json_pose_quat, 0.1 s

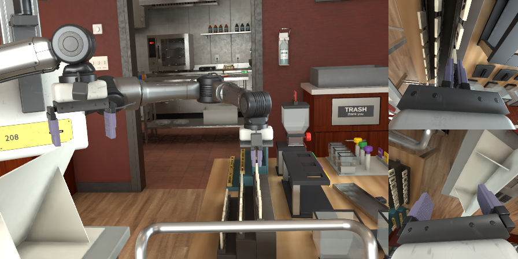R 552 45 357, 0 0 -100, 0 -100 0, 94. L 392 573 176, 1 0 -100, 57 82 0, 5. Base. Camera 1329 -110 508, -87 45 -19, 46 88 -5
{"right": {"position": [0.552, 0.045, 0.357], "rotation": [0.000, -1.000, 0.000, 0.000], "gripper": 0.094}, "left": {"position": [0.392, 0.573, 0.176], "rotation": [0.004, 0.299, 0.954, 0.000], "gripper": 0.005}, "base": [0.000, 0.000, 0.000]}

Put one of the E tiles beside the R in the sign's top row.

{"left": {"position": [0.375, 0.567, 0.199], "rotation": [0.003, 0.300, 0.954, -0.001], "gripper": 0.000}}
